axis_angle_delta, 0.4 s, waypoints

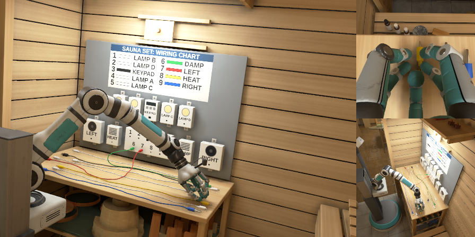R 514 -537 30, 1 -67 -75, -60 59 -54, 25, tips 0 -24 147, 24 -8 147, 10 13 147, 13 -17 93, -16 -5 146. Base. Camera -893 -927 609, 92 35 -17, 37 -92 11

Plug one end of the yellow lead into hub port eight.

position: 0.0 -0.3 -1.1; rotation: -0.79 -0.47 0.38 0.3; thumb: 0.0 -0.1 0.1; index: 0.0 0.0 0.0; middle: 0.0 0.0 0.0; ring: 0.0 0.0 0.0; little: 0.0 0.0 0.0
base: 0.0 0.0 0.0
